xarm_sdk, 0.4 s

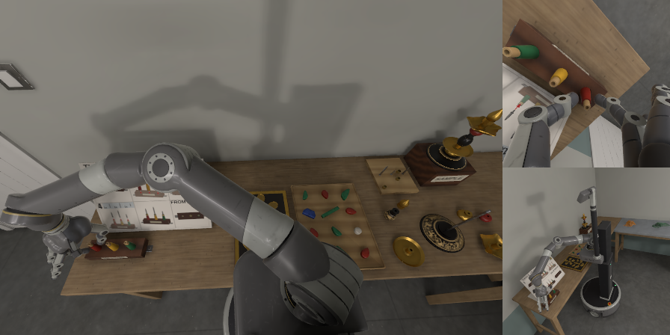R 275 686 75, -4 5 -100, -57 82 6, 27, tips 0 -26 176, 30 116 165, 0 24 178, -30 116 165. Base. Head -6 54. Camera 13 150 834, 58 -6 -81, -10 -100 0
arm.set_servo_cartesian([275.3, 686.1, 74.6, 176.4, -0.1, -145.1])
arm.set_gripper_position(151)
arm.move_thumb(0.0, -26.0, 175.5)
arm.move_index(30.3, 115.6, 164.6)
arm.move_middle(0.0, 24.4, 178.3)
arm.move_ring(-30.3, 115.6, 164.6)
base.move(0.0, 0.0, 0.0)
head.move(-5.7, 54.3)

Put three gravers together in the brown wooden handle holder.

arm.set_servo_cartesian([276.0, 681.8, 112.7, 176.4, 0.0, -145.2])
arm.set_gripper_position(154)
arm.move_thumb(0.0, -26.2, 175.5)
arm.move_index(30.3, 123.6, 157.6)
arm.move_middle(0.0, 24.6, 178.2)
arm.move_ring(-30.3, 123.6, 157.6)
head.move(-5.8, 54.2)
